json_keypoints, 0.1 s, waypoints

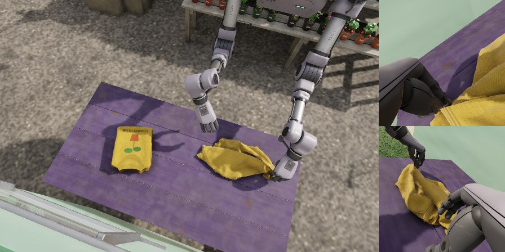R 562 -148 130, -13 19 -97, 80 59 1, 58, tips 15 10 124, 24 83 126, 5 83 125, -14 83 122, -36 84 110. L 686 187 39, 15 -15 -98, -97 16 -17, 0, tips 10 -52 121, 20 -39 121, 5 -55 129, -11 -47 122, -28 -49 110. Base. Camera 1053 -103 1138, -39 -13 -91, -33 94 1
{"right": {"points": [577.5, -171.2, 246.8, 530.7, -171.0, 129.7, 593.1, -124.8, 130.5], "thumb": [15.3, 10.5, 124.4], "index": [23.7, 82.9, 125.7], "middle": [5.0, 83.5, 125.4], "ring": [-14.0, 83.1, 121.8], "little": [-35.8, 83.7, 109.8]}, "left": {"points": [668.0, 204.5, 155.9, 675.9, 188.1, 36.9, 695.4, 184.9, 40.3], "thumb": [10.0, -51.5, 120.7], "index": [19.7, -38.6, 120.9], "middle": [5.0, -55.1, 129.1], "ring": [-10.7, -46.8, 121.9], "little": [-28.4, -48.9, 109.7]}, "base": [0.0, 0.0, 0.000]}

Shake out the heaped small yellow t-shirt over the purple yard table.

{"right": {"points": [581.6, -129.4, 228.5, 537.8, -137.7, 110.5, 598.0, -88.2, 110.3], "thumb": [15.3, 9.8, 124.3], "index": [23.8, 82.6, 125.7], "middle": [5.0, 83.3, 125.3], "ring": [-14.4, 83.6, 121.7], "little": [-35.5, 83.6, 109.8]}, "left": {"points": [679.0, 194.2, 147.5, 686.8, 180.9, 28.0, 706.4, 176.2, 31.6], "thumb": [19.9, -80.9, 101.5], "index": [18.9, -27.6, 114.7], "middle": [5.0, -35.1, 118.4], "ring": [-10.8, -47.6, 121.9], "little": [-28.9, -49.7, 109.7]}, "base": [0.0, -0.7, 0.000]}
